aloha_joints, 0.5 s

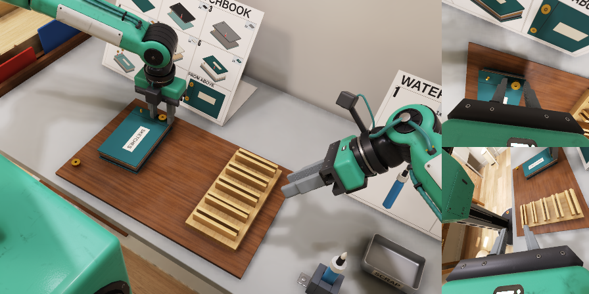R joints 110 62 -113 108 -35 76 -55, 465 -223 215, -39 62 -68, 91 15 -39, 36. L joints 100 35 -114 102 94 -70 -104, 576 161 54, 0 1 -100, 19 -98 0, 36. Torso joints 558. Base. Camera 44 -311 771, 57 32 -76, 56 -83 7
[1.744, 0.618, -1.996, 1.787, 1.635, -1.227, -1.816, 0.33, 1.926, 1.080, -1.965, 1.894, -0.611, 1.330, -0.961, 0.33, 0.558, 0.000, 0.000, 0.000]

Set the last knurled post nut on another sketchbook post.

[1.781, 0.622, -2.000, 1.805, 1.665, -1.240, -1.588, 0.33, 1.927, 1.081, -1.965, 1.894, -0.611, 1.330, -0.960, 0.33, 0.558, 0.000, 0.000, 0.000]
